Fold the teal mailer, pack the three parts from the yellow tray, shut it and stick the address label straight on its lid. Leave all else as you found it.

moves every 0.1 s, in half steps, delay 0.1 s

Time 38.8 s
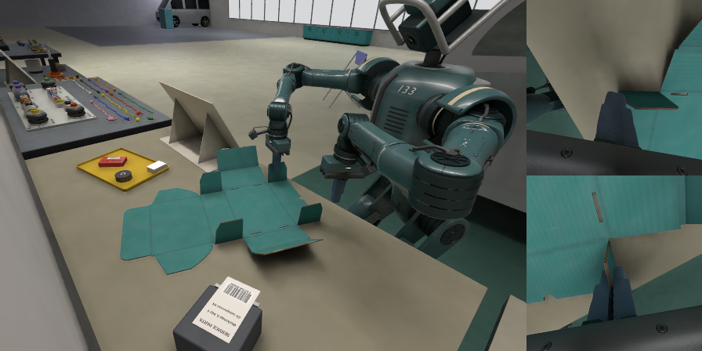C530 R517626473502600494467507594002e531557549 L553613414494600498402493482000e569554341

R542500493498520500500
R530502494500514498500
R515500495500508498500
hold
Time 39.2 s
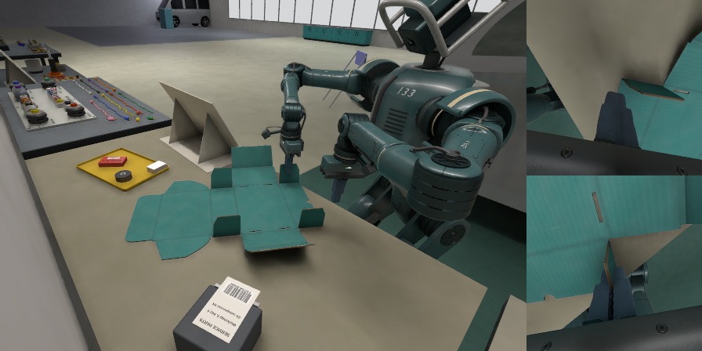C530 R526626472501600493481507598002e531557549 L553613414494600498402493482000e569554341

R500500500500500500500
R500500500
R500500500500500500513
hold
hold
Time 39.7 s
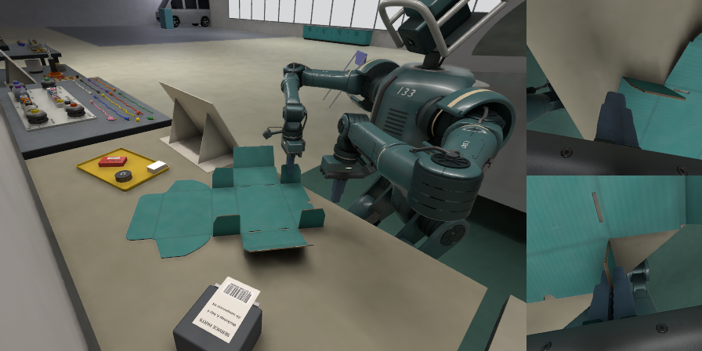C530 R527626471501600493483507598002e531557549 L553613414494600498402493482000e569554341

hold
R498500500500500500507 L500502500
R494500499 L500508498
R486500497 L501516496
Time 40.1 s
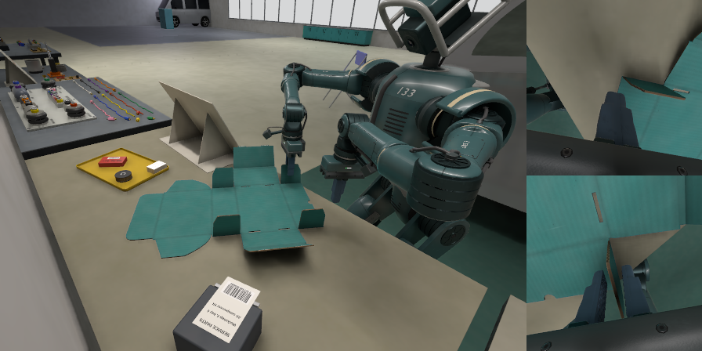C530 R527626471501600493483507598022e531557549 L553613414494600498402493482000e569554341

R467500493 L501522496
R446500486500500500494 L501522496
R434500474 L499520496
R433504461498500500486 L501518494
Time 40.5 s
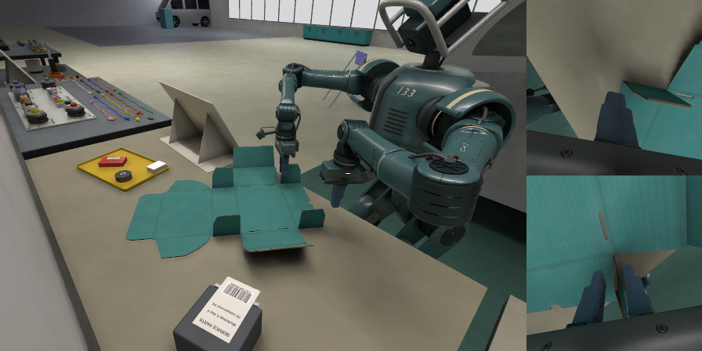C530 R520626470502600493483507598022e530557547 L553617414494600498402493482000e569557341

R442510445496502501500 L501516496
R453514433494502501500 L500512498
R466516429 L500506498
R476516431498500500495 L500502498
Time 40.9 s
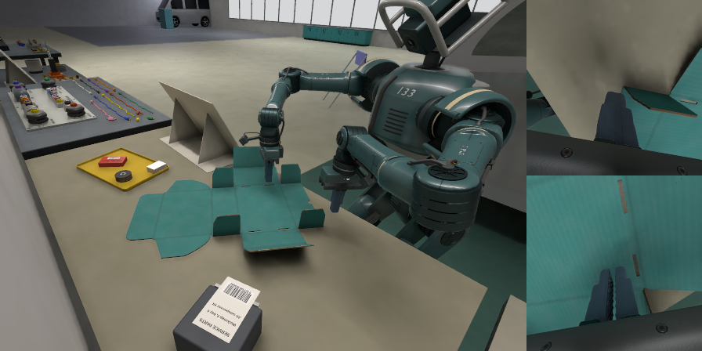C530 R507627458502600490483510598005e526560535 L553621413494600498402493482000e570559340

R482514443500500502500
R486512458
R492506478
R497502493
